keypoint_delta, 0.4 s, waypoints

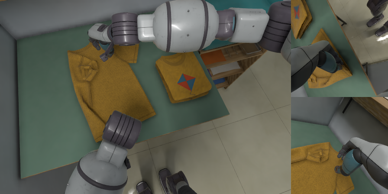R -164 598 460, -6 99 12, -75 -13 65, 36, tips 21 30 153, 30 86 154, 6 86 154. L -126 684 130, -69 72 0, -63 -60 -50, 0, tips 19 -51 153, 30 -63 155, 6 -58 153. Base. Camera 721, 2 93 38, 100 -2 0

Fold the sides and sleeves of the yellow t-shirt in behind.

R500500500503501497496499503t500500500m500500500 L503503501497497499497498499t505473489i499520492m500506497 B500500500
